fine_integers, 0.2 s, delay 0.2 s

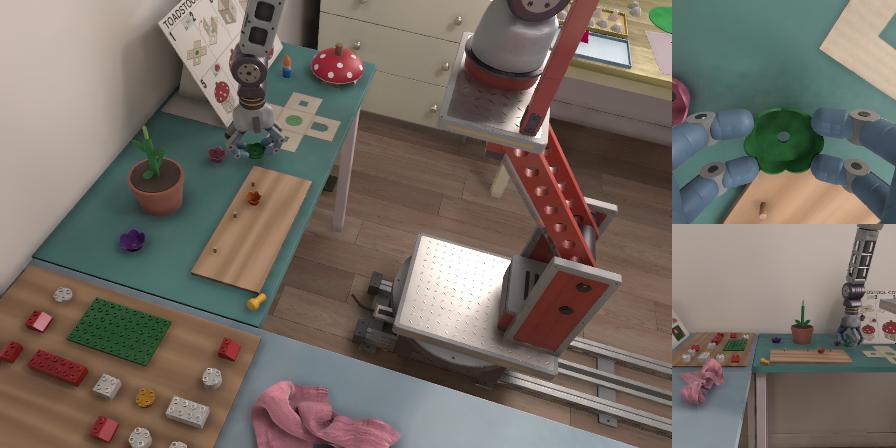R 646 169 31, -1 0 -100, -84 -54 1, 36, tips 18 -26 130, 18 25 130, -18 26 130, -18 -26 130. Camera 236 1086 938, 13 -64 -76, -95 -29 8
64628,16864,3055,27522,-14956,-116,3590,1842,-2646,13026,1842,2545,13007,-1842,2633,13038,-1842,-2621,13005

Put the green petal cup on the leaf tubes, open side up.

67111,20150,8627,28449,-13194,-125,3441,1842,-2577,13008,1842,2489,13049,-1842,2642,12980,-1842,-2558,12996
